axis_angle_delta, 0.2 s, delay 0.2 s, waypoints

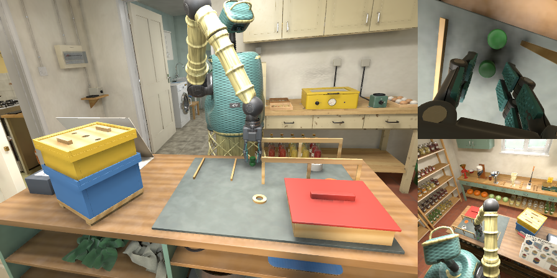R 554 66 55, 0 -1 -100, 13 99 -1, 42. Base. Camera 1518 -21 497, -94 -10 -34, -8 99 -7

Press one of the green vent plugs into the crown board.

position: 0.0 0.0 -1.5; rotation: 0.95 0.27 0.14 0.5
base: 0.0 0.0 0.0
